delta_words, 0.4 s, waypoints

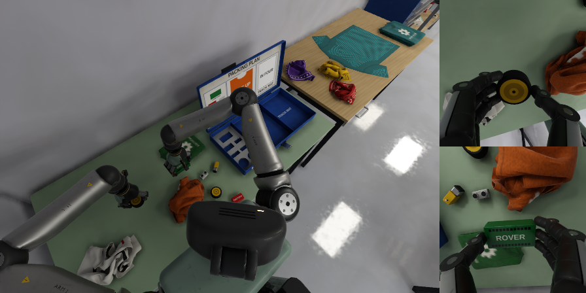R -173 902 436, 0 100 0, -76 0 -65, 79, tips 0 -52 145, 23 44 147, 0 44 147, -23 44 147. L -355 896 260, 0 100 1, 98 0 20, 55, tips 0 38 145, 23 -25 146, 0 -34 146, -23 -26 147. Base. Camera 1053, 2 85 52, 100 -3 0

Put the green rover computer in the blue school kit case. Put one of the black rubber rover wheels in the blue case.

R right 0 tipaway 0 close 14t500516500i500491500m500491500r500491500 L right 1 up 1 tipleft 1 close 14t500487498i500508498m500507499r500508498 B475388501
